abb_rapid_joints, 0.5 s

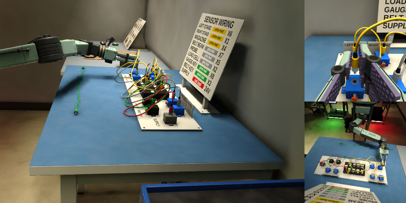R joints 20 107 -96 97 -155 74 95, 929 250 103, 98 0 -19, 0 -100 0, 11. Torso joints 518. Base. Camera 715 -1257 397, 21 92 -32, 98 -19 9
MoveAbsJ [20.2,106.6,-95.6,97.1,-154.9,74.2,94.7], vmax, fine, tool0;
g_MoveTo 11.4;
Set_torso [517.9];
Set_base [0.0,0.0,0.0];

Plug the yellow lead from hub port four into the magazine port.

MoveAbsJ [19.8,104.7,-97.5,97.6,-157.4,74.7,95.8], vmax, fine, tool0;
g_MoveTo 0.0;
Set_base [0.2,-0.2,0.0];
